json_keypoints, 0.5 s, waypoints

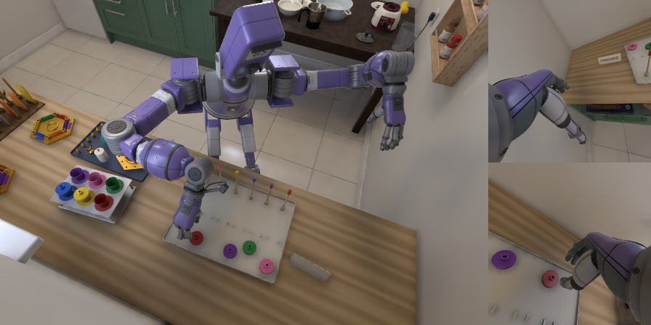R 587 -207 113, -1 0 -100, 82 -57 -1, 37, tips 15 21 124, 24 73 125, 6 73 125, -10 40 66. L 413 440 301, 0 0 -100, -100 0 0, 96, tips 15 12 123, 21 -106 124, 4 -106 125, -13 -107 122. Base. Camera 904 -128 944, -55 13 -83, 15 99 5
{"right": {"points": [588.2, -206.9, 232.7, 563.7, -190.6, 112.9, 610.9, -223.4, 112.6], "thumb": [14.7, 20.6, 124.3], "index": [23.6, 73.2, 125.4], "middle": [6.4, 72.9, 125.0], "ring": [-9.8, 40.2, 66.3]}, "left": {"points": [412.8, 440.4, 421.1, 354.8, 440.3, 301.1, 470.8, 440.4, 301.1], "thumb": [15.0, 12.0, 123.1], "index": [21.1, -105.7, 124.2], "middle": [4.0, -106.2, 125.3], "ring": [-12.5, -106.9, 121.5]}, "base": [0.0, 0.0, 0.000]}

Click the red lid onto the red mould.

{"right": {"points": [589.6, -203.1, 211.8, 565.7, -186.4, 91.9, 612.9, -219.2, 91.7], "thumb": [14.8, 20.0, 124.2], "middle": [6.4, 73.5, 124.9], "ring": [-9.9, 40.6, 65.8]}, "left": {"points": [412.6, 440.2, 420.5, 354.5, 440.2, 300.5, 470.5, 440.2, 300.5]}, "base": [0.1, 0.1, 0.000]}
